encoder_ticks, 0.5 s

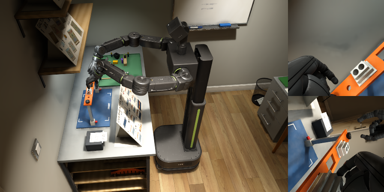R joints 95 21 -94 56 115 -47 -74, 710 -59 274, 53 0 -85, 0 100 0, 29, tips 13 10 105, 13 64 105, 6 38 53, -9 36 47, -18 35 43. L joints 105 25 -98 71 74 -70 47, 676 127 315, -1 8 -100, -100 2 1, 24, tips 12 -14 104, 12 -65 105, 6 -36 62, -9 -34 55, -18 -33 50. Torso joints 760. Base. Camera 398 1356 1386, -4 -72 -69, -100 7 -2
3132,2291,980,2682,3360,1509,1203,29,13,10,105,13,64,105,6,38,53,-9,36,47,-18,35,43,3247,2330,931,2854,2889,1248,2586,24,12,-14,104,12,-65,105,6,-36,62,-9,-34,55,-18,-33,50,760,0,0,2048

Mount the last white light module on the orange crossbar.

3118,2293,980,2686,3354,1521,1200,13,13,25,103,14,49,102,6,38,53,-9,36,47,-18,35,43,3247,2330,931,2854,2889,1248,2586,25,12,-14,104,12,-64,105,6,-36,62,-9,-34,55,-17,-33,50,760,0,0,2048
